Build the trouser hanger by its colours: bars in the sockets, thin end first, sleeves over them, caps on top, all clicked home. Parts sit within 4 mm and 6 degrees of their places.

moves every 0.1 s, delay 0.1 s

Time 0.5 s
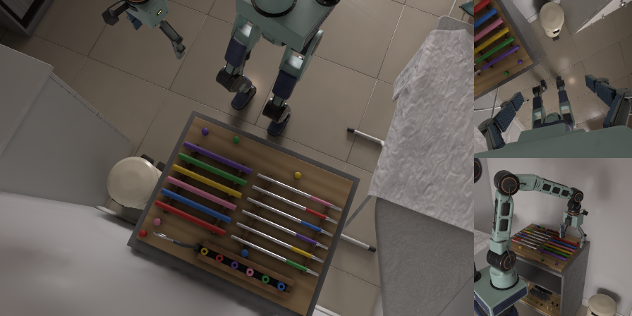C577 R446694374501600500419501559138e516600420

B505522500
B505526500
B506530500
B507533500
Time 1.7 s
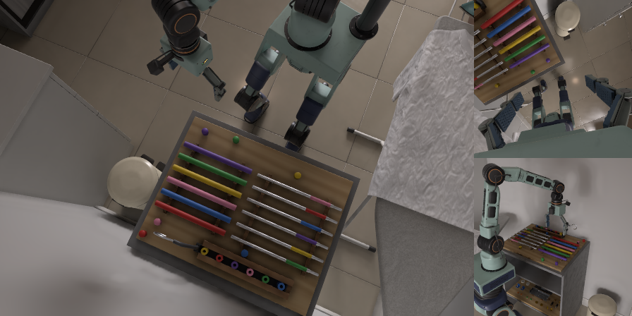C577 R473694343501600500419501559138e542600391

B504519500
B503514500
B502509500
hold
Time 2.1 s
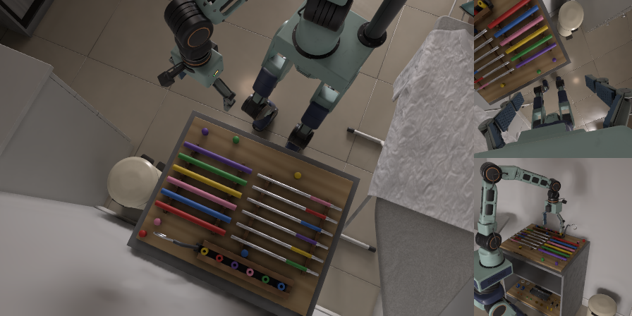C577 R478694338501600500419501559138e548600384

hold
hold
hold
hold
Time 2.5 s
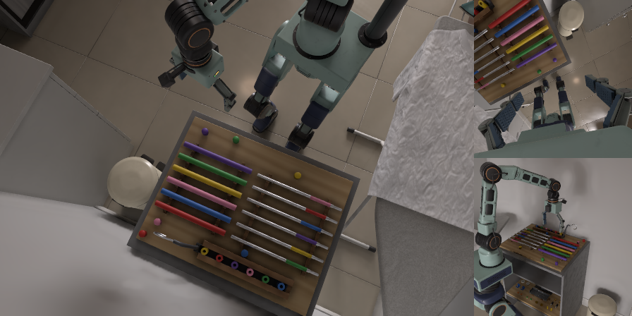C577 R479694338501600500419501559138e548600383

R503502498501504497460
R507505493502509493460
R514512480503515489460
R522518467504519486460
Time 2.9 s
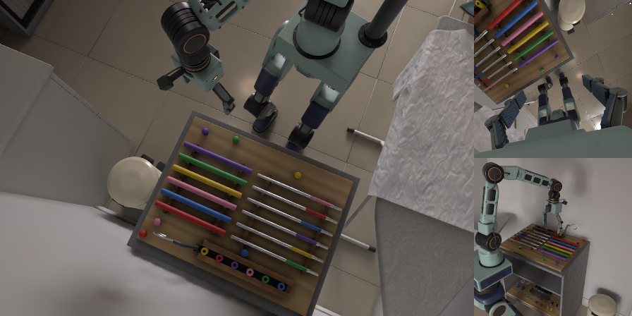C577 R481696335508600501426505567123e547600380

R527522457504519487460
R529524452503517488460
R529525450502514489460
R529526449502513490460
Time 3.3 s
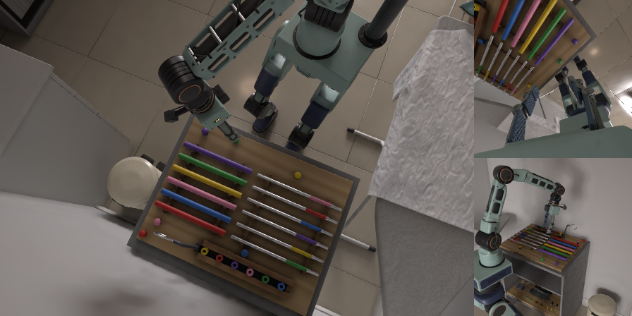C577 R493705316528596503448513584066e540606364

R528525448501512491464
R528525449501512492500
R527525449501512492500
R527526448501511492500
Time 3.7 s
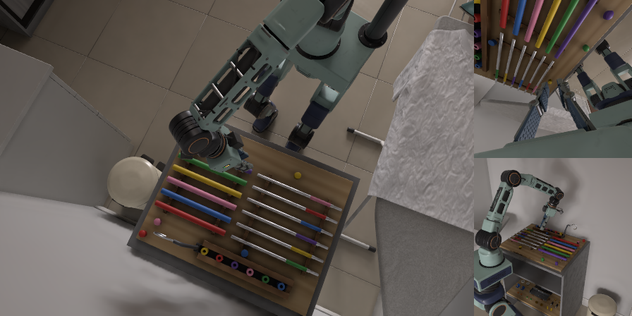C577 R505716294541591500467515593022e536615349

R527525448501511492500e497527468
R528525448501511492500
R527526448501511493500
R526527448501512492500
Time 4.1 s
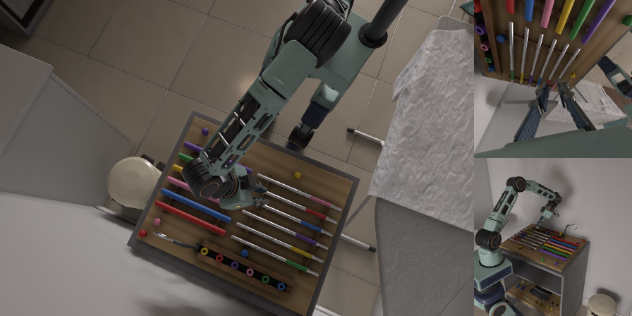C577 R517727271552586496484514598022e533628334

R526527448501513492500
R526527449501513492500
R526527449501514491500
R525528449501516489500
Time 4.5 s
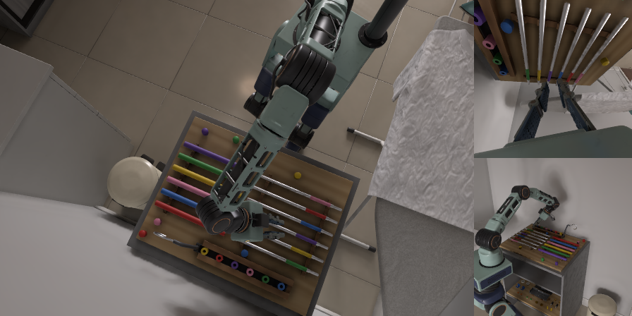C577 R529739249561579489504511599022e531644323

R522528453501518488500
R519528459502520487500
R512521472502517489500
R505513484501513492500
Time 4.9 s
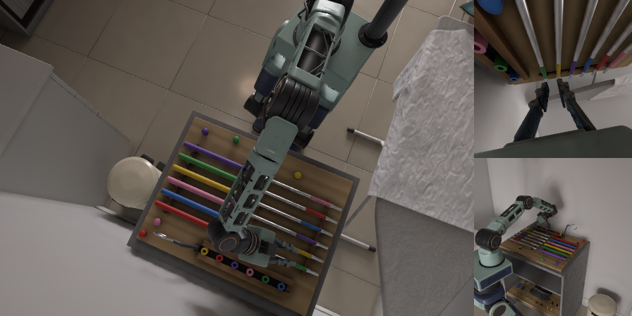C577 R539751230570567476530502595022e528663315

R501505493500507496500
R499501498499503499500
hold
hold
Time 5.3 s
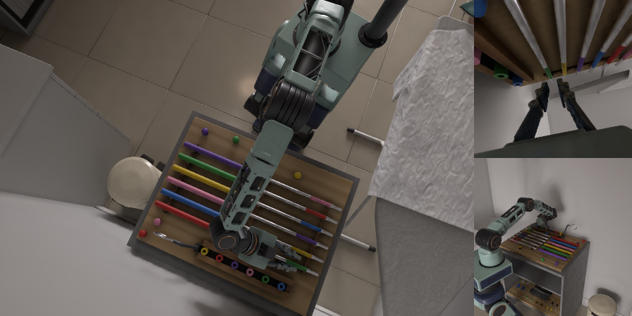C577 R539754227571564470539500592022e526666315

hold
hold
R498503499
R497506498
R496510498
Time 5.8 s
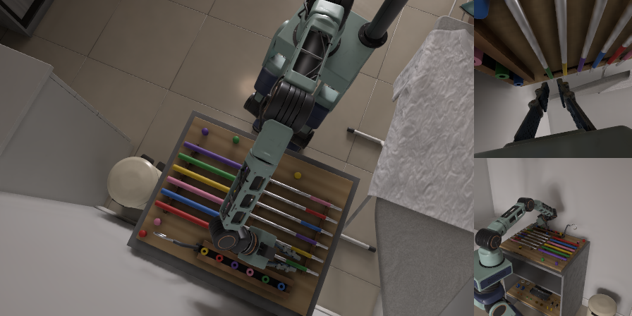C577 R539754227571564470539500592022e526667315

R497514498
R498517499e500515497
R500518500e503513497
R501514500e502508499
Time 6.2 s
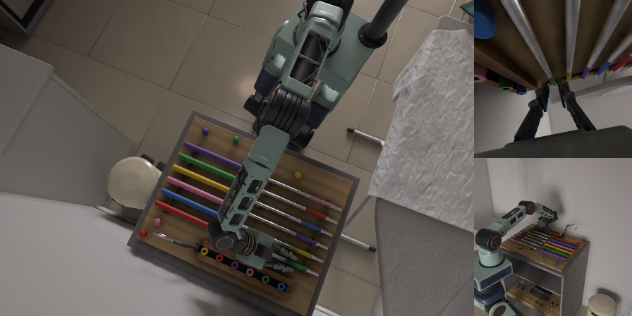C577 R538761226571564470539500592023e525672314

R500509500
R499505500
R500503500
hold
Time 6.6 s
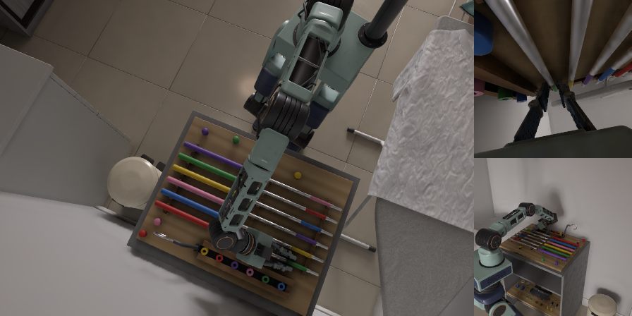C577 R538764226571564470539500592022e525676314

R500500500500501500477
hold
hold
R500500500
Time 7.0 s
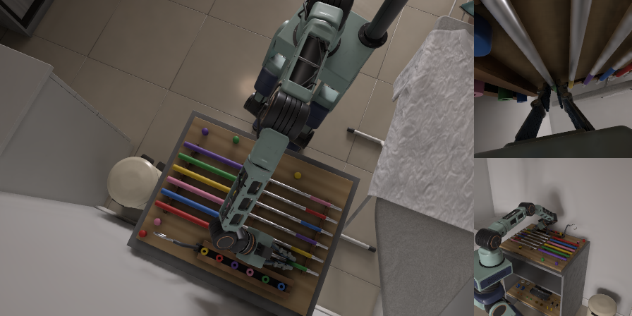C577 R538764226571564469540501592011e525675314

hold
hold
hold
hold
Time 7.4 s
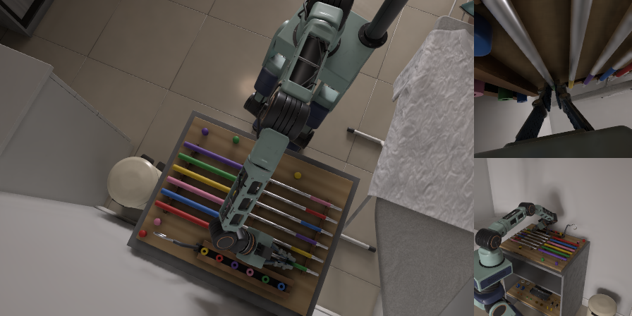C577 R538764226571564469540500592010e525675314

R500493500500499501500
R500485500500498502500
R499477500497495508500
R499474500494492515500
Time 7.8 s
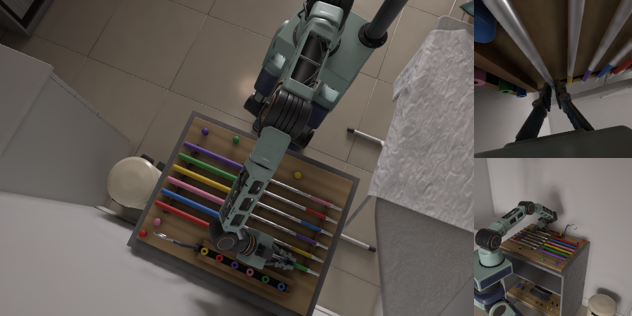C577 R538760226570565470538502593010e526673314

R498474501492488522500
R496477501490485526500
R495479501490484527500
R494479500490485527500
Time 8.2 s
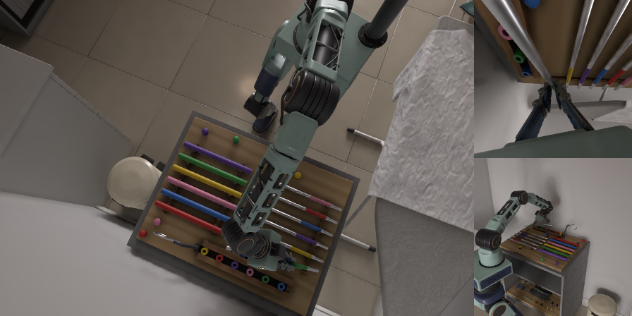C577 R536750227550581471515525596010e536655315

R493479500490485527500
R492480500489485527500
R491482500489485527500
R491484499490485527500
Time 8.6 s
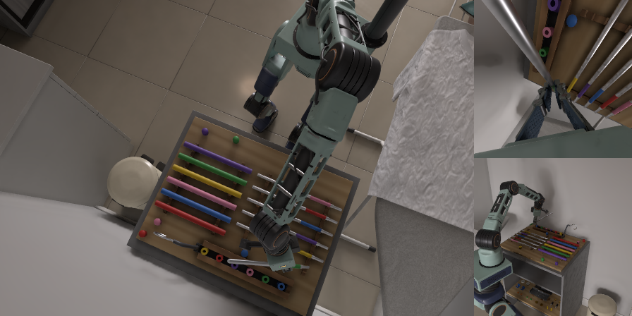C577 R533741227522591465480540590010e550639321

R491485498490485528500
R492487498490485528500
R491489498489485527500
R491491497489485526500
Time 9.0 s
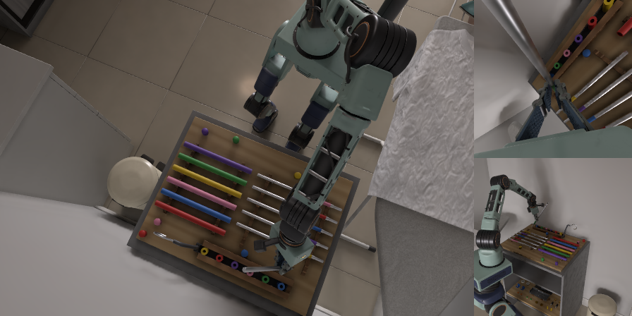C577 R529735226493587452444537574010e561629328

R492493495490485526500
R492496494489485527500
R493499494489485527500
R494501494490486525500
